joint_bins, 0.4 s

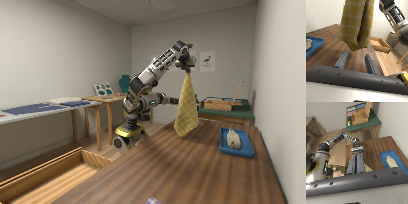R joints 131 39 -86 66 -26 88 -38, 418 -109 1232, 0 85 -53, 100 -1 -1, 3. L joints 67 54 -65 115 140 -40 121, 397 20 945, -1 -99 -17, -100 1 0, 50. Torso joints 238. Base. Camera 669 -1086 1203, -45 88 -17, 89 46 0

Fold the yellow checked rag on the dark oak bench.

128 128 128 128 128 128 128 8 128 128 128 128 128 128 128 115 128 128 128 128
